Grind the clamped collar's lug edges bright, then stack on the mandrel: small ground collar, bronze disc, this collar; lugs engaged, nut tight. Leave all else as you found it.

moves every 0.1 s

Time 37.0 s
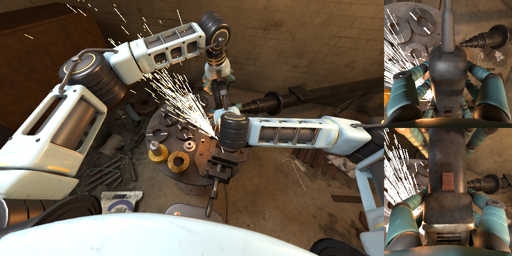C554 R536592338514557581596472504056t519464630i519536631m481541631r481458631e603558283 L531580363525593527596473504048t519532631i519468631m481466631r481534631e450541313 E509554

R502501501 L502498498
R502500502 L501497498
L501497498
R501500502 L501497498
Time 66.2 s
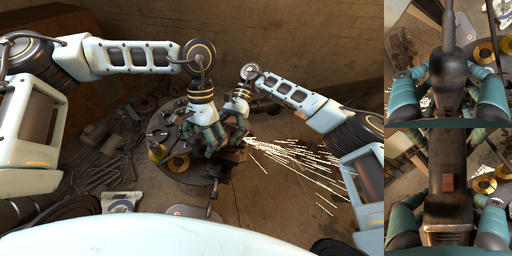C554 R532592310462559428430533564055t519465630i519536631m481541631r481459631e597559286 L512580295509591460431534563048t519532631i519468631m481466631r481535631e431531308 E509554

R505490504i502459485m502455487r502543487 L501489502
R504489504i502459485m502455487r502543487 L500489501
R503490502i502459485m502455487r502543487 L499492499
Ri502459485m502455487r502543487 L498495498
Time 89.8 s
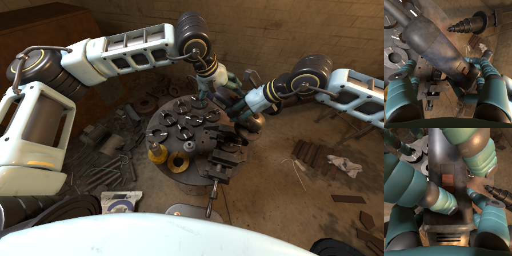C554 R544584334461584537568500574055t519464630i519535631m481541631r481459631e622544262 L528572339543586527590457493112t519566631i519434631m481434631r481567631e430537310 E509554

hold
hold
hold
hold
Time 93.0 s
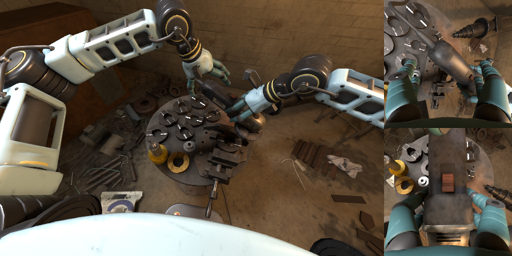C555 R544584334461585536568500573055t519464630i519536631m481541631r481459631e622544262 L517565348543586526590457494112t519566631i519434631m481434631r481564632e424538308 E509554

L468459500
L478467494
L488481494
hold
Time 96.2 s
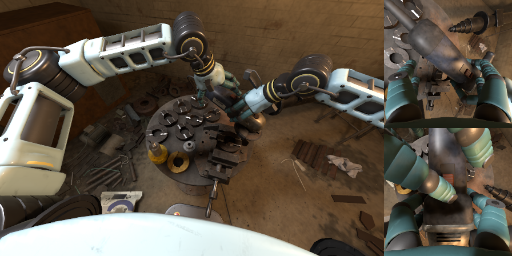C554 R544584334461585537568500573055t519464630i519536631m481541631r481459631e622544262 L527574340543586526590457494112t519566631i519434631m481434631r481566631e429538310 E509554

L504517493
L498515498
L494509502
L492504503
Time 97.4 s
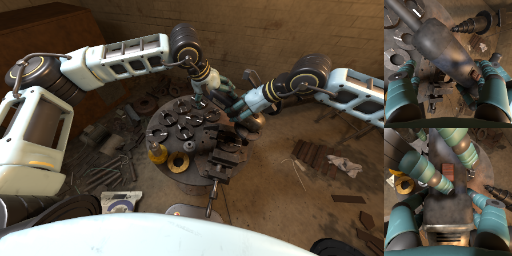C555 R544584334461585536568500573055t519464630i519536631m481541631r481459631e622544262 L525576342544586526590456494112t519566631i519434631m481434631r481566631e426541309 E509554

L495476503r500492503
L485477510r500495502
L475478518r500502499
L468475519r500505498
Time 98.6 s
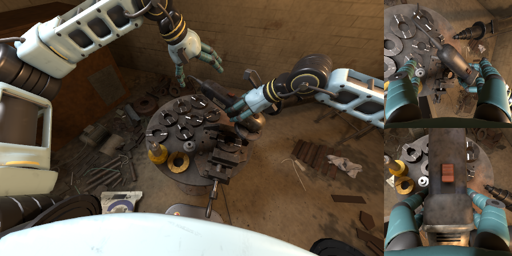C555 R544584334461585537568500573055t519464630i519536631m481541631r481459631e622544262 L509556348544586526590456494112t519566631i519434631m481434631r481566631e418535305 E509554

hold
hold
hold
hold
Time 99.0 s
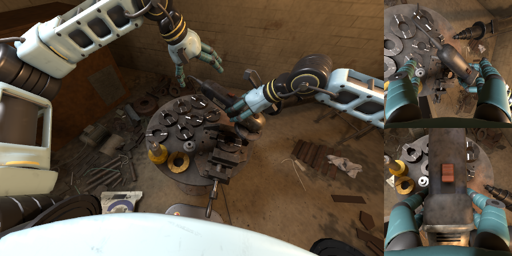C554 R544584334461585537568500573055t519464630i519536631m481541631r481459631e622544262 L510556348544586526590456494112t519566631i519434631m481434631r481566631e418535305 E509554

hold
hold
hold
hold
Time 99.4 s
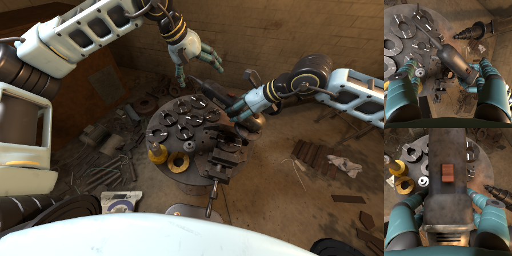C555 R544584334461585537568500573055t519464630i519536631m481541631r481459631e622544262 L510556348544586526590456494112t519566631i519434631m481434631r481566631e418535305 E509554

hold
hold
hold
hold
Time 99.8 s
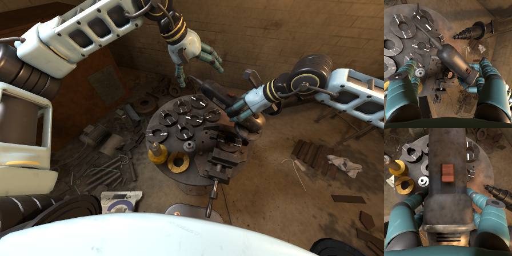C555 R544584334461585537568500573055t519464630i519536631m481541631r481459631e622544262 L510556348544586526590456494112t519566631i519434631m481434631r481566631e418535305 E509554

hold
hold
hold
hold
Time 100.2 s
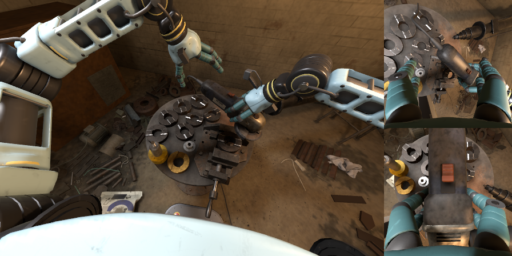C555 R544584334461585537568500573055t519464630i519536631m481541631r481459631e622544262 L510556348544586526590456494112t519566631i519434631m481434631r481566631e418535305 E509554

R504500514498503499500 Lt500498500i500503500m500503500r500498500
R509507531495508497500 Lt500497501i500505502m500506502r500495502
R513512545493511496500 Lt500489503i500517505m500517505r500483505
R513514549493512495500 Lt500498500i500504501m500505501r500496501
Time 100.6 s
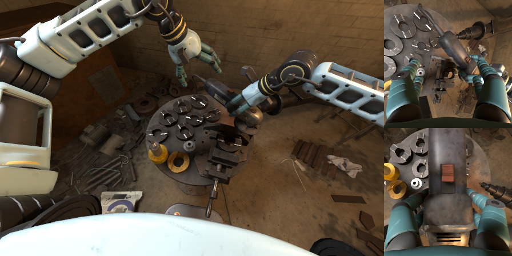C554 R547588345467588534574502567055t519464630i519535631m481541631r481459631e618544268 L510557348544586526590456494100t519559633i519443634m481444634r481557634e418535305 E509554

R513513548493512495500e470500535 Lt500492502i500514503m500514503r500486503
R513512547494512494500e467498534 Lt500503498i500494497m500493497r500506497
R513512545494512494500e464499533 Lt500497500i500503500m500503500r500497500
R512514544494512495500e461500531 Lt500505498i500491497m500491497r500509497
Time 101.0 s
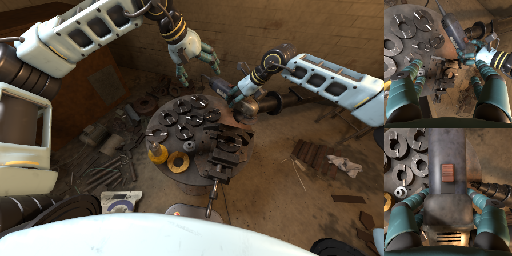C555 R552595362477593529583503556055t519464630i519535631m481541631r481459631e607544279 L510556348544586526590456494097t519558633i519445633m481445633r481555634e418534305 E509554

R511516540495511495500 Lt500503499
R510520535496510496500 L498502498501500501500
R508523527497507496500 L493516497502502505500e498502500
R507527520498506497500 L487535496502504510500r500501499e494506499
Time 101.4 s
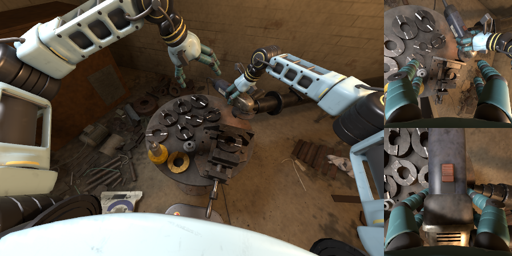C555 R555604374484596524589503546055t519464630i519535631m481541631r481459631e594547288 L508559347542587527591459492107t519561632i519439632m481439631r481562632e418535304 E509554

R504531512 L482551495503506514500
R503534506501503498500 L479559496503506516500
R501538502 L478562495504507517500
R501538499501501499500 L478562495504507517500
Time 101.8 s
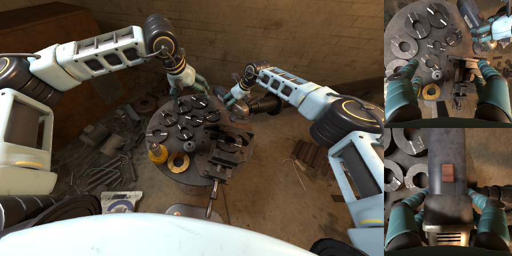C555 R556619378486596523590502544055t519464630i519536631m481541631r481459631e587553291 L501580347527593527596477484107t519561632i519438632m481439631r481562631e416539304 E509554

R500535498 L478564495504507517500
R500529497 L479564496504506517500
R500520497 L483562496503506514500
R500513497 L487559496503504511500
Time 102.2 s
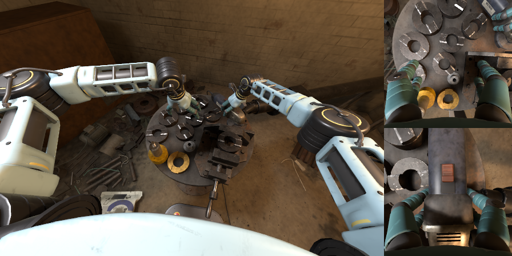C555 R556631377486596523590503544055t519464630i519535631m481541631r481459631e583560291 L494603346511595529597496476107t519562632i519438632m481439631r481562631e415545305 E509554

R500507497 L492556496e506518503
R500505497 L495551496501501503500
L498534497
L499517498
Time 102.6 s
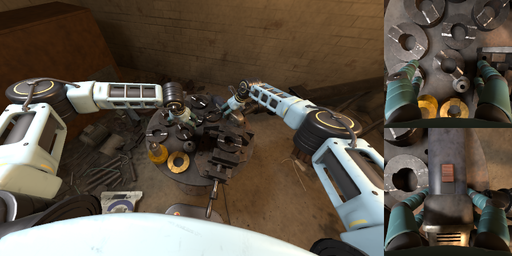C555 R556634378486596523590502544055t519464630i519535631m481541631r481459631e582562292 L493619346508595530597500475107t519562632i519438632m481439631r481562631e417551306 E509554

hold
hold
L500498498
hold
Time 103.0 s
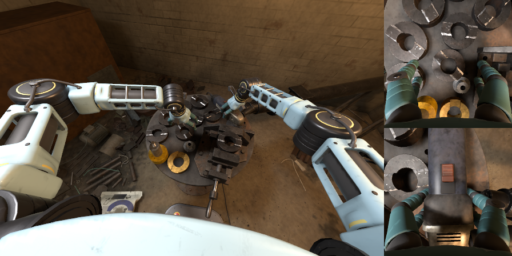C555 R556634378486596523590502544055t519464630i519535631m481541631r481459631e582562292 L493620346508595530597500475107t519562632i519438632m481439631r481562631e417552306 E509554

hold
L500498498
hold
L500498498
hold
L500498498
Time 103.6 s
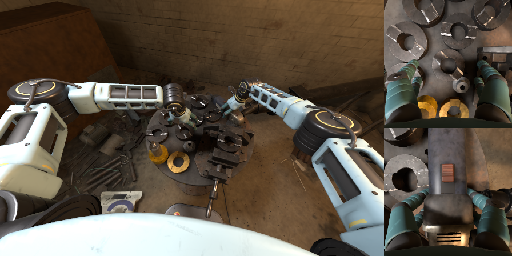C555 R556634378486596523590502543055t519464630i519535631m481541631r481459631e582562292 L493619346508595530597500475107t519562632i519438632m481439631r481562631e417552306 E509554

hold
hold
R500500498t500514498i500478496m500477497r500523497 L500512498
Rt500501500i500501500m500501500r500501500 L501525498
Rt500498500i500502500m500502500r500498500 L501535499
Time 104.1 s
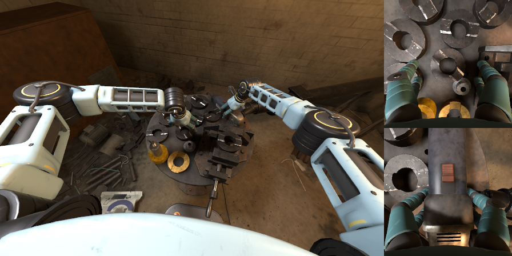C554 R556634378486596524590502544059t519463630i519538631m481544631r481457631e581563292 L493626346508595530597500475107t519562632i519438632m481439631r481562631e419555307 E509554

Rt500496500i500504500m500504500r500496500 L501537500
Rt500488500i500511500m500509500r500490500 L501533500
Rt500486500i500514500m500511500r500489500 L500528499
Rt500491501i500510500m500505500r500495500 L500522499
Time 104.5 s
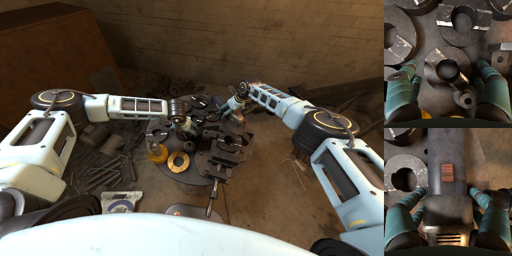C554 R556635378486596524590502543082t519451631i519549631m481552631r481448631e581563292 L493636347508595530597500475107t519562632i519438632m481439631r481562631e420559307 E509554

Ri500504500m500500499r500501500 L500517498
Rm500498500 L500510499
Rt500501500
hold
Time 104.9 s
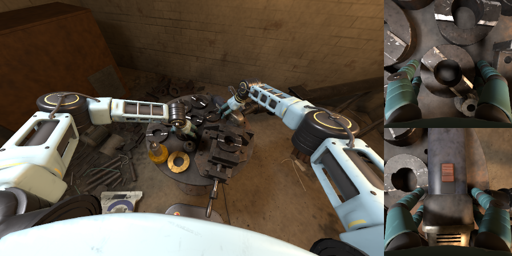C554 R556635378486596524590502543084t519450631i519550631m481550631r481450631e581563292 L494640347508595530597500475107t519562632i519438632m481439631r481562631e421561307 E509554

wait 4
R500498498 L500500500
hold
hold
hold
Lt500496500i500504500m500504500r500495500
hold
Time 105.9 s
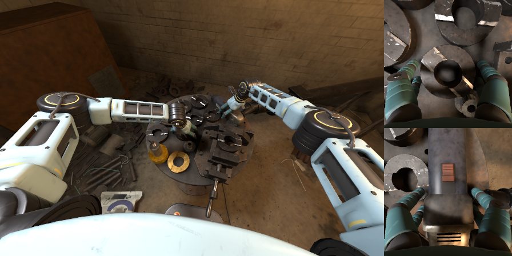C554 R556634378486596524590502543084t519450631i519550631m481550631r481450631e581562292 L494640347508595530597500475105t519560632i519439632m481439631r481561631e421561307 E509554

Lm500504500r500495500
Lt500497500i500503500m500504500r500495500
Lt500496500i500503500m500504500r500495500
Li500503500m500504500r500495500
Lt500501500i500499500m500500499r500499500
Lt500490501i500517502m500517502r500482502
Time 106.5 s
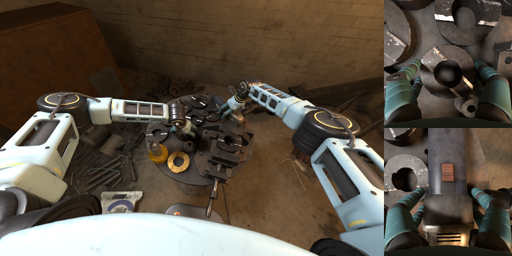C554 R556634378486596524590502543084t519450631i519550631m481550631r481450631e581562292 L494640347508595530597500475096t519556631i519443632m481445631r481554631e421561307 E509554

Lt500477501i500536500m500536500r500464499
Lt500468499i500549495m500549494r500451493
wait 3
R500497498 L500498499
R500492498e498494500 L500493499e501492501
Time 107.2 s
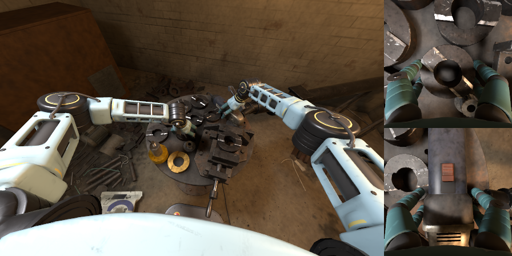C554 R556634378486596524590502543084t519450631i519550631m481550631r481450631e581562292 L494640347507595530597500474090t519552632i519446632m481447632r481552631e421561307 E509554

R500485498e498487500 L500485499e501485501
R500476497e499480500 L500475499e500477500
R500469496e499474500 L501465499e499472500
R500466496e498472501 L500458497e498468500
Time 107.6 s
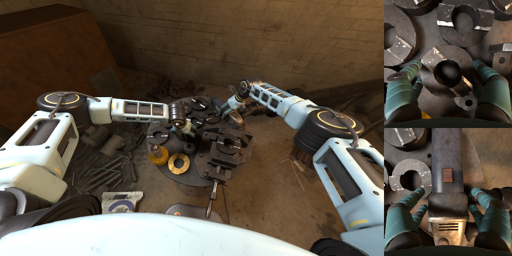C555 R556633378487596524590502543084t519450631i519550631m481550631r481450631e583562291 L494640346508595530597500475090t519552632i519446632m481447632r481552631e421561306 E509554

R500469497e497473501 L500461497e499469500
R500475497e495478501 L500468498e500474500
R500475498e495477501 L500472499e501475501
R500476498e495478501 L500473499e501476500
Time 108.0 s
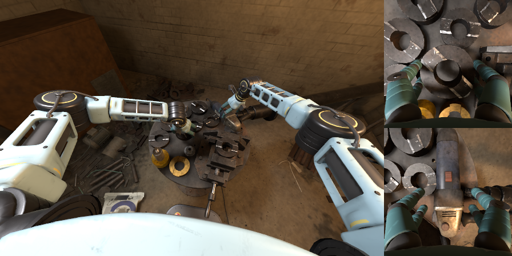C555 R556633378486596524590502543084t519450631i519550631m481550631r481450631e583560292 L494638346508595530597500475090t519552632i519446632m481447632r481552631e421559306 E509554

R500474497e496477501 L500471498e501475501
R500475497e496478501 L500471497e501475500
R500475497e496479501 L500472497e501476500
R501477497e495480501 L500474498e501477500
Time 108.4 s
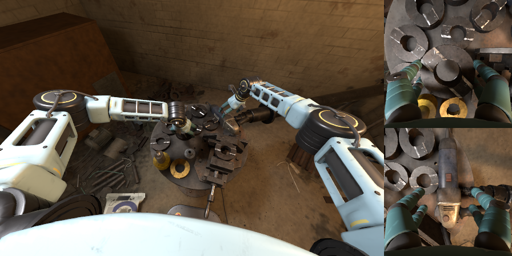C554 R556632378486596524590502543084t519450631i519550631m481550631r481450631e583560292 L493638346508595530597500475090t519552632i519446632m481447632r481552631e421559306 E509554

R500475497e495478501 L500473498e501476500
R500476497e494477501 L501473498e502475501
R500480497e493479501 L501477498e503477501
Re493488501 L500485498e503486500
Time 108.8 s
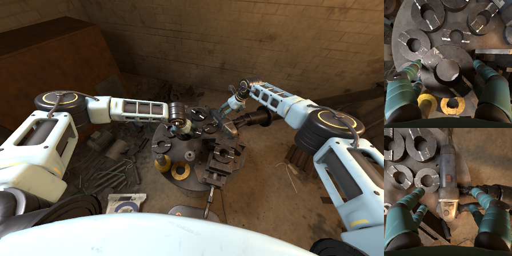C555 R556633378486596524590502543084t519450631i519550631m481550631r481450631e582562292 L494639346508595530597500475090t519552632i519446632m481447632r481552631e421560306 E509554

Le501494500
R500498497
hold
hold
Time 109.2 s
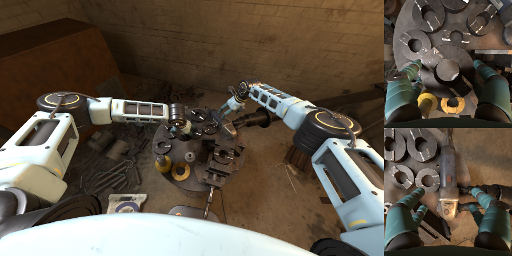C555 R556635378486596524590502543084t519450631i519550631m481550631r481450631e582562291 L494640346508595530597500475090t519552632i519446632m481447632r481552631e421561306 E509554

hold
R502500474499503505500t500503500i500497500m500497500r500503500 L488491483501496500500
R503502451497506510500t500511500i500489500m500489500r500511500 L475489469501491500500
R504503431496508514500t500512500i500489500m500489500r500511500 L465487458500488500500
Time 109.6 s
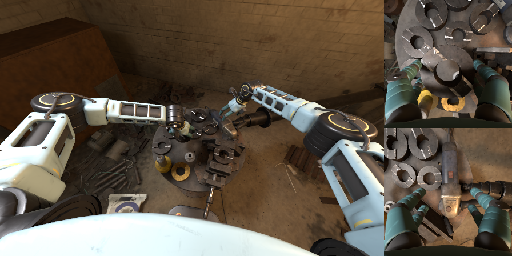C555 R557635371483596523591506541077t519454631i519547631m481547631r481453631e592562287 L490639342507595531598500479090t519552632i519446632m481447632r481552631e417560304 E509554

R503502424495508516500t500511500i500489500m500489500r500511500 L464487456500487500500
R503503424495508516500t500510500i500489500m500489500r500511500 L464488457500487501500
R503504426494508516500t500505500i500495500m500496500r500505500 L465491460500486501500
R503504428494508516500t500504500i500495500m500495500r500505500 L466493461500487501500
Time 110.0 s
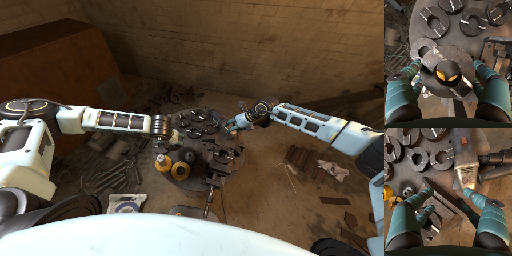C554 R557636348469592522592524531052t519467631i519535631m481535631r481465631e613562273 L478636329502595532600500494090t519552632i519446632m481447632r481552631e405560298 E509554

R503504428494508516500t500503499i500496499m500496499r500504499 L467495462499487501500e474496479
R503504427494508516500t500508498i500489498m500488498r500511498 L468496462499487501500e476495479
R503504426494508516500t500503499i500496499m500496499r500504499 L470496465500488500500t499471499i501547495m501548494r501453493
R503505426494508516500t500498500i500501500m500501500r500499500 L480497475500491500500i501547495m501548494r501453493
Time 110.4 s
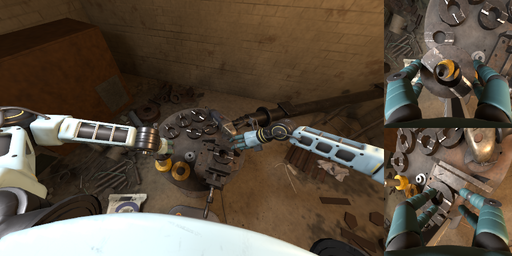C554 R558637323454587520588542520039t519473630i519528630m481527630r481473630e626562254 L467636317497595531600500509090t519552632i519446632m481447632r481552631e396559290 E509554

R502505427494508516500t500496501 L490497486i501547495m501548494r501453493
R502506429494508515500r500497501 Li501547495m501548494r501453493
R501507432494507515500 Li501547495m501548494r501453493
R498511436495507514500 Li501547495m501548494r501453493
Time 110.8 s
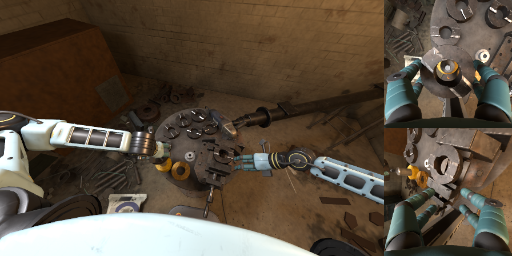C554 R559639300441579520581558508046t519469631i519531631m481531631r481469631e631559234 L464636314496595531599500514090t519552632i519446632m481447632r481552631e394559288 E509554

R494515439495507514500 Li501547495m501548494r501453493
R489520444495507513500 Li501547495m501548494r501453493
R485525449496506512500 Li502547495m501548494r501453493
R480531456496506511500 Li502547495m502548494r502453493
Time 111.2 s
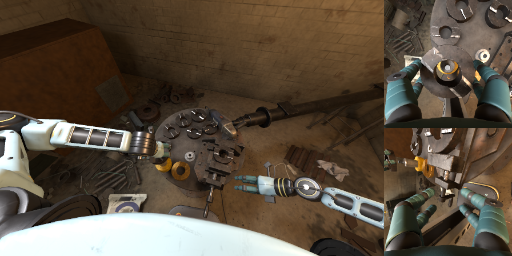C554 R556646280431569521571571499046t519469631i519531631m481531631r481469631e632557225 L464636314496595531599500514090t519552632i519446632m481447632r481552631e395559288 E509554

R476537460496505510500 Li502547495m502548494r502453493
R472541464497505509500 L500496498i502547495m502548494r502453493
R469545467497505508500 Li502547495m502548494r502453493
R468546469497505508500 Li502547495m502548494r502453493
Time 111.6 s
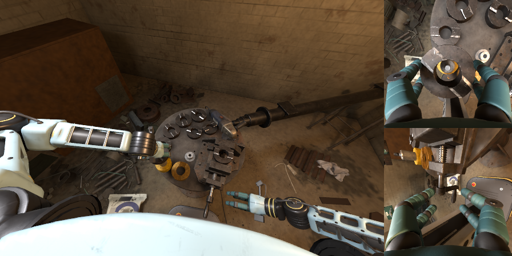C554 R546659268425562523562578491046t519469631i519531631m481531631r481469631e630567227 L464636314496595531599500514090t519552632i519446632m481447632r481552631e395559288 E509554

R467546469497504508500 Li502547495m502548494r502453493
R467546469498504508500 Li502547495m502548494r502453493
R469543471498505507500e469548471 Li502547495m502548494r502453493
R478530479498504505500e475533475 Li502547495m502548494r502453493
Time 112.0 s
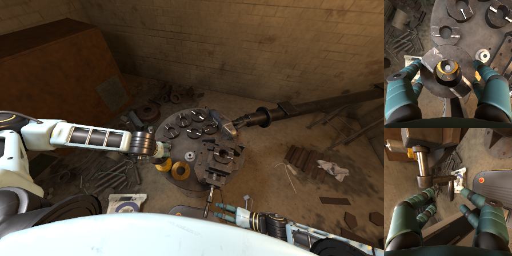C554 R535675259420554525553584486046t519469631i519531631m481531631r481469631e621586221 L464636314496595531599500514090t519552632i519446632m481447632r481552631e395559288 E509554

Re486516485 Li502547495m502548494r502453493
R497504495 Li502547495m502548494r502453493
Li502547495m502548494r502453493
Li502547495m502548494r502453493
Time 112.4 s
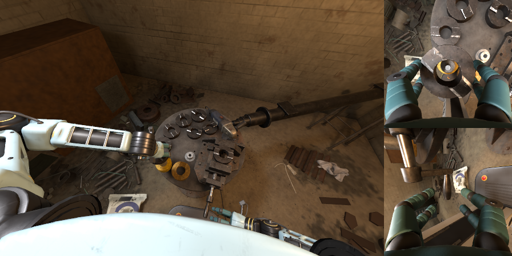C554 R532679256419553526551585483046t519469631i519531631m481531631r481469631e618590217 L464636314496595531599500514090t519552632i519446632m481447632r481552631e395559288 E509554

Li502547495m502548494r502453493
Li502547495m502548494r502453493
Li502547495m502548494r502453493
R501500500 L500496497i502547495m502548494r502453493
Li502547495m502548494r502453493
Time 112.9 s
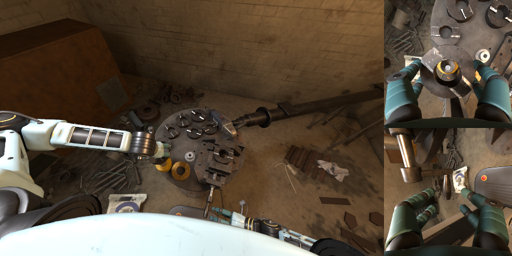C554 R532679256419553526551585483046t519469631i519531631m481531631r481469631e618590217 L464636314496595531599500514090t519552632i519446632m481447632r481552631e395559288 E509554

Li502547495m502548494r502453493
Lt498470499i502547495m502548494r502453493
Li502547495m502548494r502453493
Li502547495m502548494r502453493
R495502500 L500501499i502547495m502548494r502453493
R487507503 L500509500i502547495m502548494r502453493
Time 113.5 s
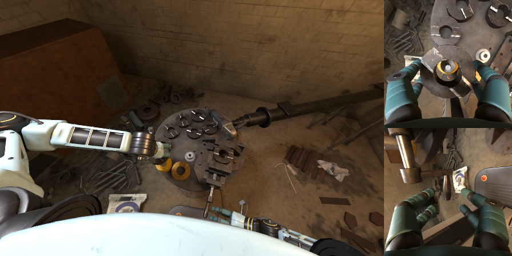C554 R532680256419553526551585483046t519469631i519531631m481531631r481469631e617590217 L464637314496595531599500514090t519552632i519446632m481447632r481552631e395559288 E509554

R480512506 L501516500i502547495m502548494r502453493
R476514508 L501519500500501500500i502547495m502548494r502453493
R477514508 L501520500i502547495m502548494r502453493
R480513506 L500519499i502547495m502548494r502453493
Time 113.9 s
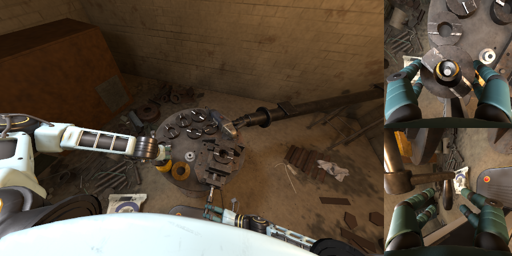C554 R524684259419553526550585483046t519469631i519531631m481531631r481469631e612596220 L464645314496595531599500513090t519552632i519446632m481447632r481552632e397562289 E509554

R483511505 L500518498i502547495m502548494r502453493
R484510503 L500517498i502547495m502548494r502453493
R488507503 L501517497i502547495m502548494r502453493
L501517498i502547495m502548494r502453493
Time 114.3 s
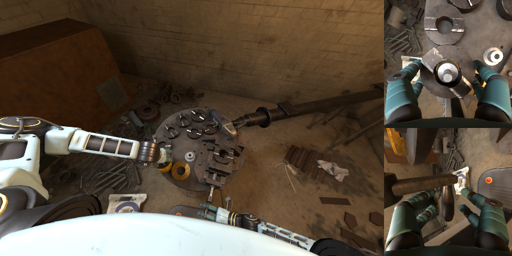C554 R518688261419553526551585484046t519469631i519531631m481531631r481469631e607601222 L464654314496595531599500513090t519552632i519446632m481447632r481552632e399567290 E509554

R498501500 L500517498i502547495m502548494r502453493
L500516498i502547495m502548494r502453493
L500515497i502547495m502548494r502453493
L501513498i502547495m502548494r502453493
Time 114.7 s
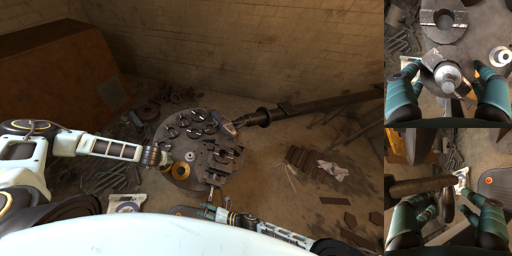C554 R518688261419553526551585483046t519469631i519531631m481531631r481469631e607601222 L464660314496595531599500513090t519552632i519446632m481447632r481552632e400569291 E509554

L501511498i502547495m502548494r502453493
L500509498i502547495m502548494r502453493
R500500499 L500506498i502547495m502548494r502453493e505502503
Li502547495m502548494r502453493
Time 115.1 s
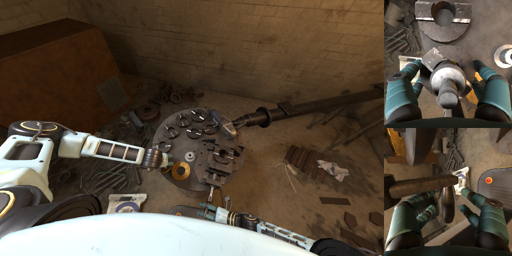C554 R518688261419553526551585483046t519469631i519531631m481531631r481469631e607601222 L464664314496595531599500513090t519552632i519446632m481447632r481552631e402571291 E509554

Li502547495m502548494r502453493
Li502547495m502548494r502453493
L500498498t499470499i502547495m502548494r502453493
Li502547495m502548494r502453493
Rt500505500i500496500m500496500r500505500 L500501498t499485501i501524501m501525501r501476500
Lt499500500i500500501m500499500r500499500
